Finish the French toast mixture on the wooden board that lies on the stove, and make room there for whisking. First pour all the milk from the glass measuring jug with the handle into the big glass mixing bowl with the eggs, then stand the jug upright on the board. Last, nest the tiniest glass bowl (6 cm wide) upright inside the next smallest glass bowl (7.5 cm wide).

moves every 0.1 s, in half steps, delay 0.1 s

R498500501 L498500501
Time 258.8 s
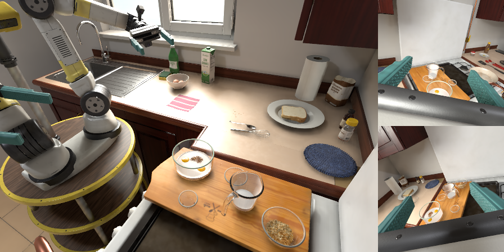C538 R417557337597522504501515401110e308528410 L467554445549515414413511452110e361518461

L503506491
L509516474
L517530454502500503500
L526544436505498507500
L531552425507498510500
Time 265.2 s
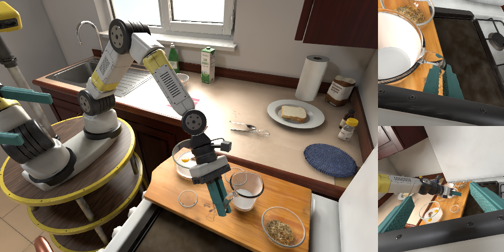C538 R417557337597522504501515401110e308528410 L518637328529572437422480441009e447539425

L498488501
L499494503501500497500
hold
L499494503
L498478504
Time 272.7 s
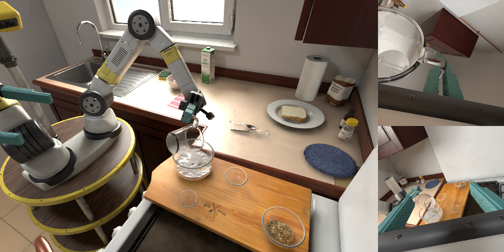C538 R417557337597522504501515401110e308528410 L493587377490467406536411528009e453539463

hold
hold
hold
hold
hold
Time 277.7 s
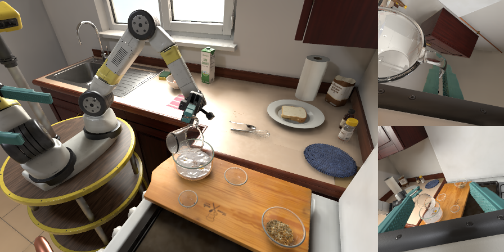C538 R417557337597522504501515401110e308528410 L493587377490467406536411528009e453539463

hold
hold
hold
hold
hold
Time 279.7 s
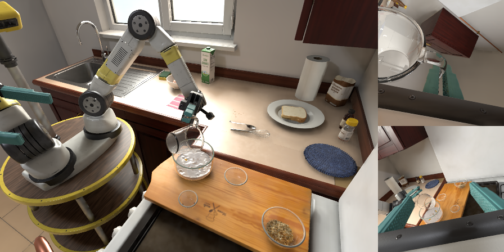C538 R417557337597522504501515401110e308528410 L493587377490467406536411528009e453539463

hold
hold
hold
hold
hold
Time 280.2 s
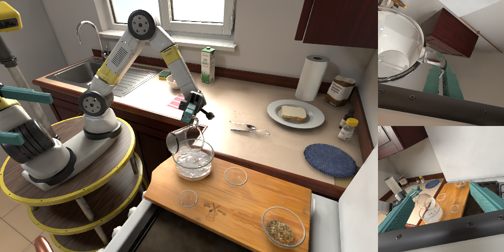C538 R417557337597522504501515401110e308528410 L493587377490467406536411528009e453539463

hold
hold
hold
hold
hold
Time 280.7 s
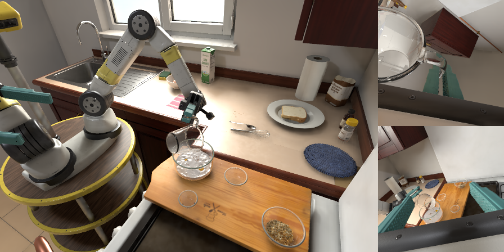C538 R417557337597522504501515401110e308528410 L493587377490467406536411528009e453539463

hold
hold
hold
hold
hold
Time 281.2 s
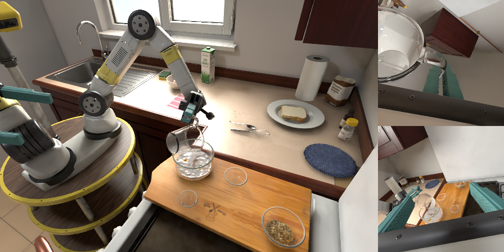C538 R417557337597522504501515401110e308528410 L493587377490467406536411528009e453539463

hold
hold
hold
hold
hold
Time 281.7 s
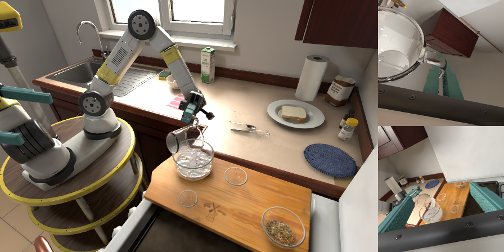C538 R417557337597522504501515401110e308528410 L493587377490467406536411528009e453539463

hold
hold
hold
hold
hold
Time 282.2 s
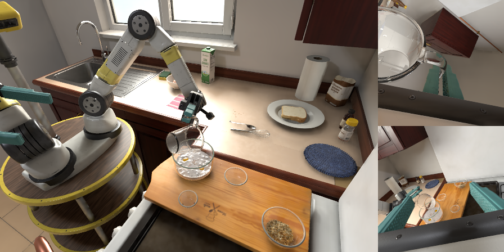C538 R417557337597522504501515401110e308528410 L493587377490467406536411528009e453539463

hold
hold
hold
hold
hold
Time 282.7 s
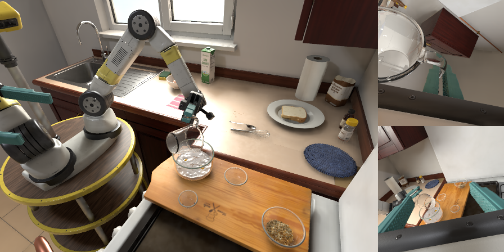C538 R417557337597522504501515401110e308528410 L493587377490467406536411528009e453539463

hold
hold
hold
hold
hold
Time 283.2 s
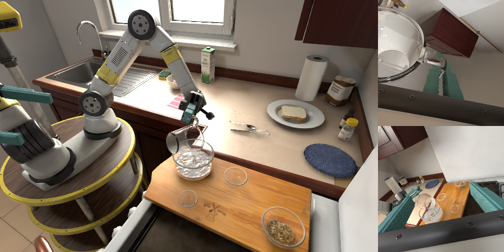C538 R417557337597522504501515401110e308528410 L493587377490467406536411528009e453539463

hold
hold
hold
hold
hold
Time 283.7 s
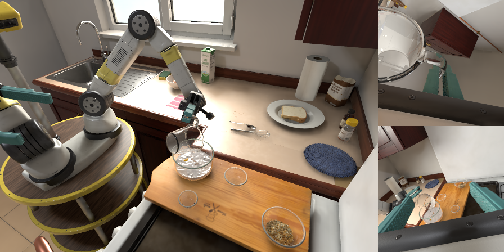C538 R417557337597522504501515401110e308528410 L493587377490467406536411528009e453539463

hold
hold
hold
hold
hold
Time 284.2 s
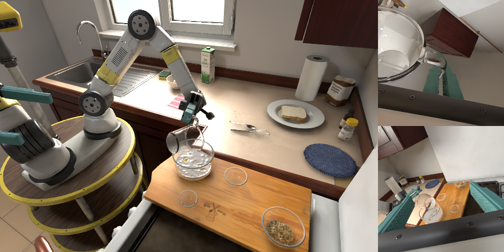C538 R417557337597522504501515401110e308528410 L493587377490467406536411528009e453539463

hold
hold
hold
hold
hold
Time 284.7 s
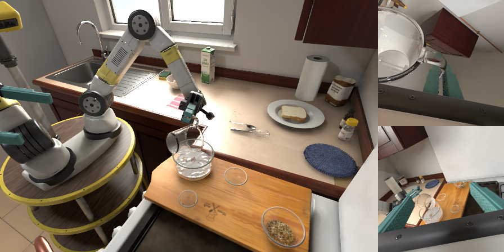C538 R417557337597522504501515401110e308528410 L493587377490467406536411528009e453539463

hold
hold
hold
hold
hold
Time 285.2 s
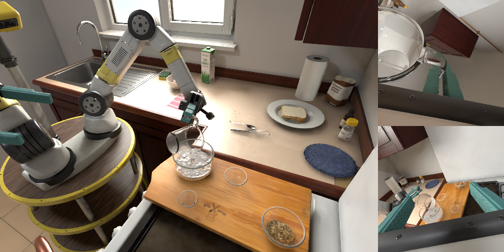C538 R417557337597522504501515401110e308528410 L493587377490467406536411528009e453539463

hold
hold
hold
hold
hold
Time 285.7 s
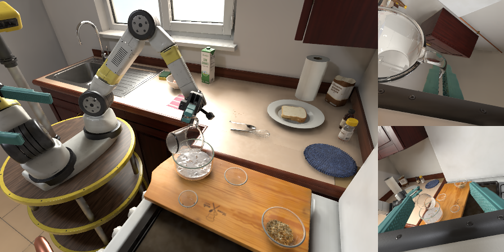C538 R417557337597522504501515401110e308528410 L493587377490467406536411528009e453539463

hold
hold
hold
hold
hold
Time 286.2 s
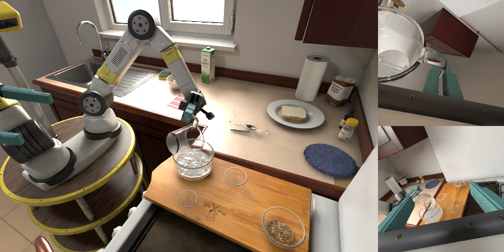C538 R417557337597522504501515401110e308528410 L493587377490467406536411528009e453539463

hold
hold
hold
hold
hold
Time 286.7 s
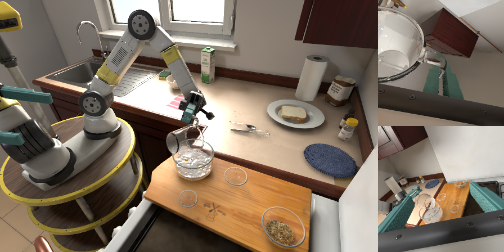C538 R417557337597522504501515401110e308528410 L493587377490467406536411528009e453539463

hold
hold
hold
hold
hold
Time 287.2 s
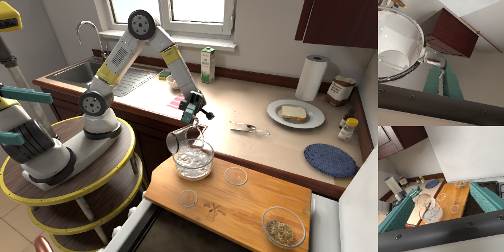C538 R417557337597522504501515401110e308528410 L493587377490467406536411528009e453539463

hold
hold
hold
hold
hold
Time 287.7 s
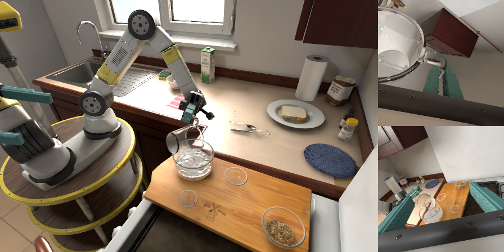C538 R417557337597522504501515401110e308528410 L493587377490467406536411528009e453539463

hold
hold
hold
L488498494504500495500
L478500486511500488500
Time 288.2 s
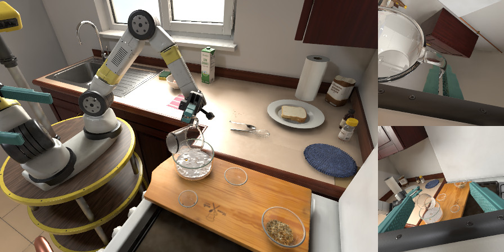C538 R417557337597522504501515401110e308528410 L493587377490467406536411528009e453539463

L468504478515500480500
L460508474519500475500
L455512470521500471500
L454514469523502470500
L457516469521502471500
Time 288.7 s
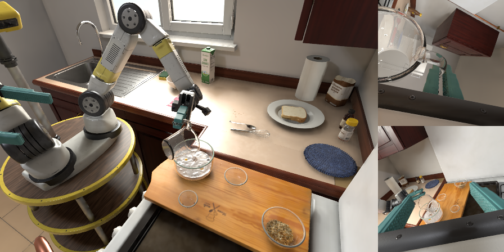C538 R417557337597522504501515401110e308528410 L484590370485484402517402513009e445532461

L456518472521500471500
L457518474523500470500
L460518474523500470500
L464518476521500471500
L468514478521500471500
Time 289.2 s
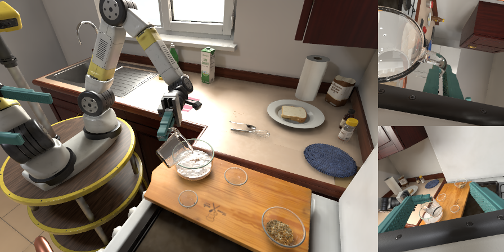C538 R417557337597522504501515401110e308528410 L473595362484510402489401492009e432524459

L476502480523502470500
L489490481523502470500
L504490481523502470500
L515498480520504469500
L528508481520504469500
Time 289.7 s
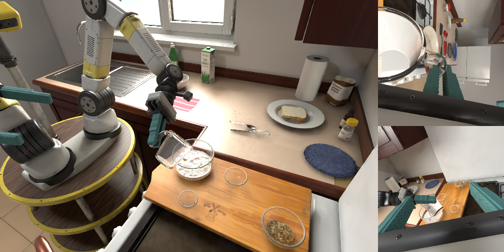C538 R417557337597522504501515401110e308528410 L469596356489535407463412472009e419519458

L536516482520504469500
L544522482520506469500
L549526483520506469500
L555530484520504469500
L561532487519504468500
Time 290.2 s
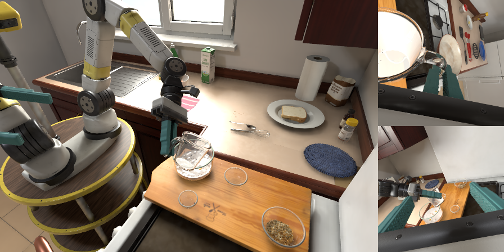C538 R417557337597522504501515401110e308528410 L480602351496554416438433459009e423520454

L569536487519506468500
L577540488519506468500
L587542489519506468500
L593542487517508469500
L597540489514508471500
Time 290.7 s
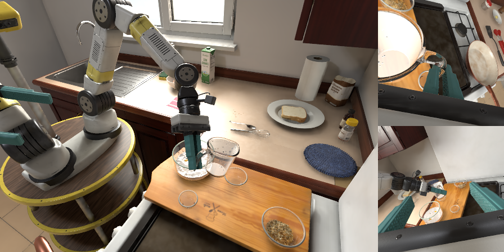C538 R417557337597522504501515401110e308528410 L501613347510568427420461454009e433525445

L599538488510506476500
L598534483507502485500
L595532478504500492500
L587542479
L575554482
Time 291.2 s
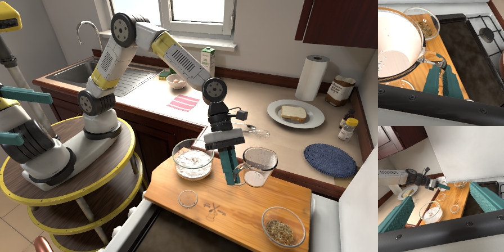C538 R417557337597522504501515401110e308528410 L528624342517572433413480455009e450538433

L549556490
L522550497
L506536501
L499526503499500498500
L498510501
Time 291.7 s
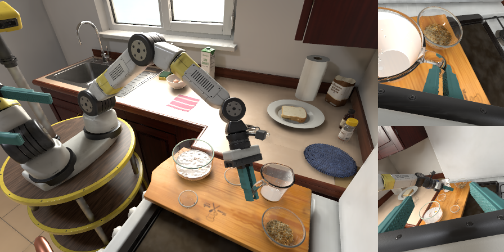C538 R417557337597522504501515401110e308528410 L540638339518572433413480455009e460551428

L497504502
hold
hold
hold
hold
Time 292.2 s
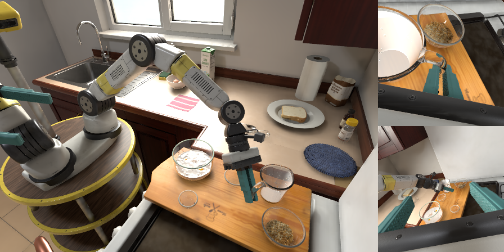C538 R417557337597522504501515401110e308528410 L540639339519572433412481456009e461551428

hold
hold
hold
hold
hold
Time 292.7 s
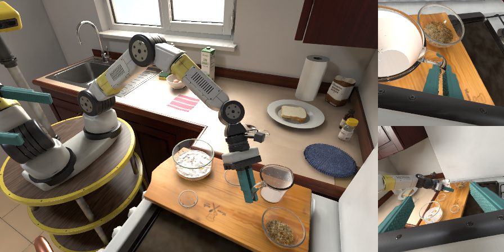C538 R417557337597522504501515401110e308528410 L540639339519572433412481456009e461551428

hold
hold
hold
hold
hold
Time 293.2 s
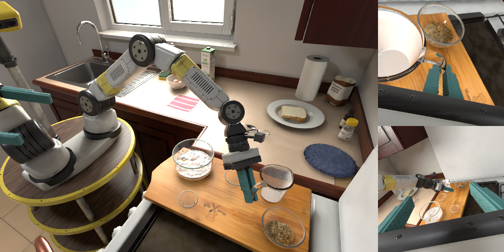C538 R417557337597522504501515401110e308528410 L540639339519572433412481456009e461551428

hold
hold
hold
hold
hold
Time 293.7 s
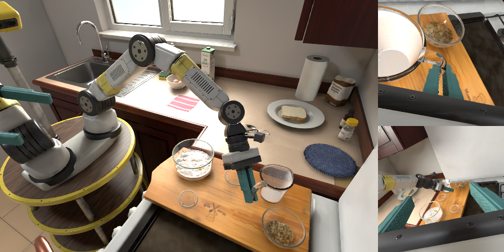C538 R417557337597522504501515401110e308528410 L540639339519572433412481455009e461551428

hold
hold
hold
hold
hold
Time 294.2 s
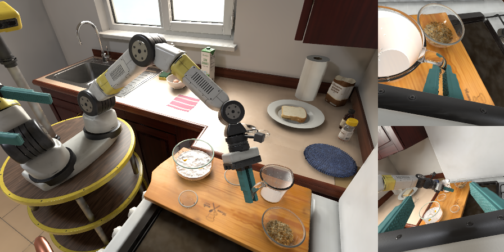C538 R417557337597522504501515401110e308528410 L540639339519572433412481455009e461551428

hold
hold
hold
hold
hold
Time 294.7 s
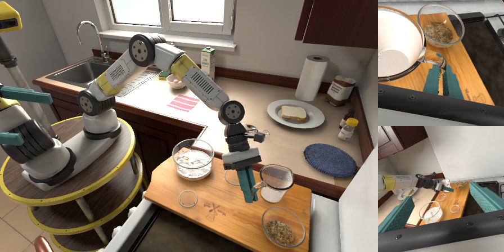C538 R417557337597522504501515401110e308528410 L540639339519572433412481455009e461551428

hold
L498502501498500501519
hold
hold
hold
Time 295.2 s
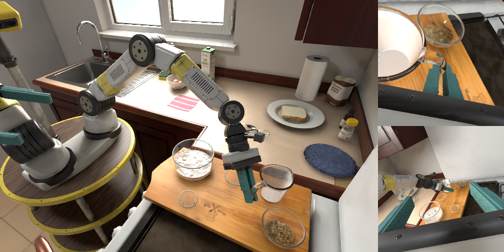C538 R417557337597522504501515401110e308528410 L540640339519572433412481455017e461552428

L498496501500500500500
hold
hold
hold
hold
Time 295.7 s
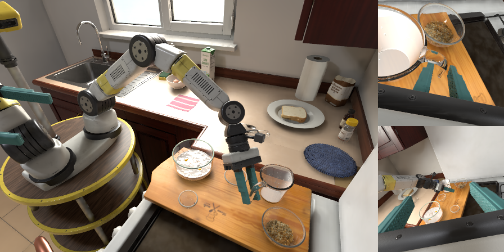C538 R417557337597522504501515401110e308528410 L540640339518572433413481455028e461552428

hold
hold
L495484513
L490468528
L483450546
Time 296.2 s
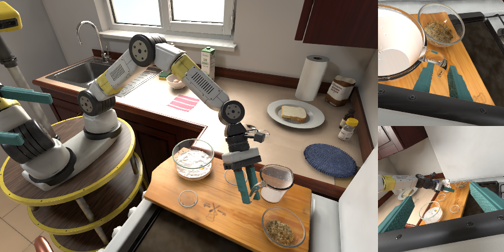C538 R417557337597522504501515401110e308528410 L539639340518572433413481455028e460551429

L471442554
L443450544507500500500
L416468526513500498519
L400482511517500496500
L399492504519500496540
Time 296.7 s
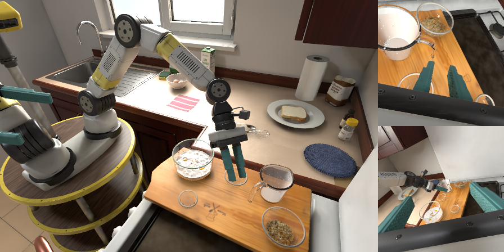C538 R417557337597522504501515401110e308528410 L525626351520575437413485454029e443533436

L398500500521500495500
L400502496521500495522
L401504493521500495500
L405504493519500496500
L425504493513500498500e457484491
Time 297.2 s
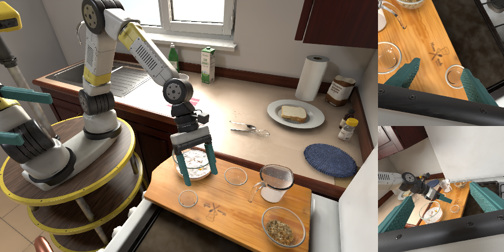C538 R417557337597522504501515401110e308528410 L500626350523584451412496452082e427524433

L451502495e477492499
L477500499
L490500500
hold
hold
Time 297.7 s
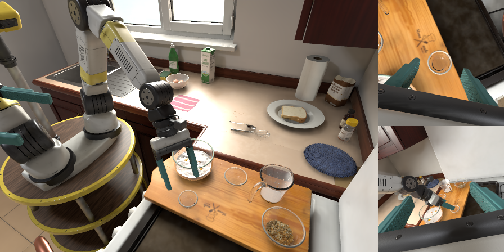C538 R417557337597522504501515401110e308528410 L488627348524586456412500452082e419522431

hold
hold
hold
hold
hold
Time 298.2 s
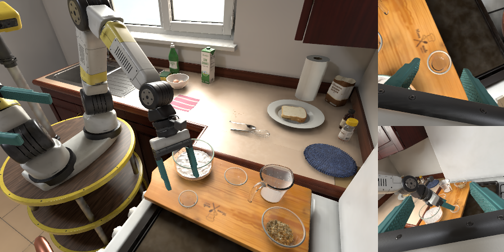C538 R417557337597522504501515401110e308528410 L488627348524586456412500452082e419522431

hold
hold
hold
hold
hold
